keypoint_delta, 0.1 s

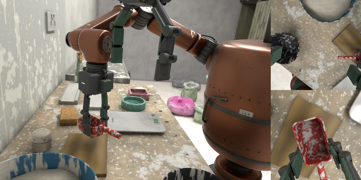R -103 318 594, 1 100 0, 65 -1 76, 53. L 7 78 381, 0 100 0, -57 0 82, 138. Camera 408, 3 30 95, 100 -9 0

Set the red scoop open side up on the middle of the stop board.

R476507492495500515500502482 L500500500
